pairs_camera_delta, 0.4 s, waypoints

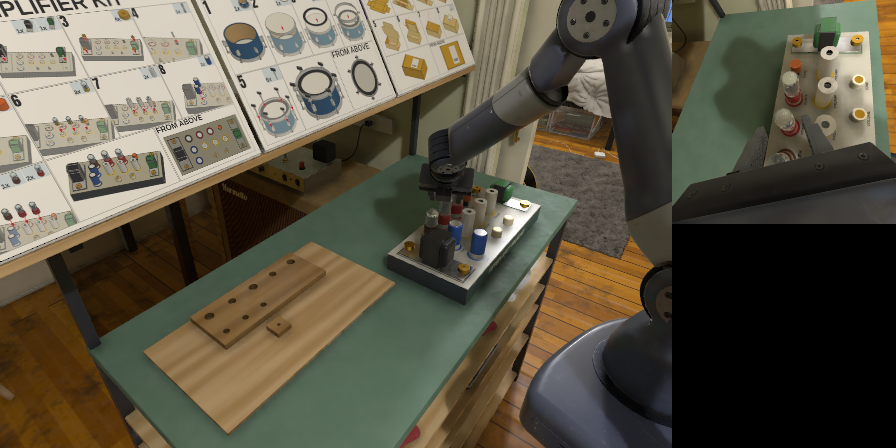R 260 -65 1021, 22 32 92, 95 14 -28, 50. Base. Camera 647, -2 -84 -54

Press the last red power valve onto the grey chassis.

position x=+18 y=-35 z=-50 rotation rx=-16.1 ry=-2.5 rz=+4.5
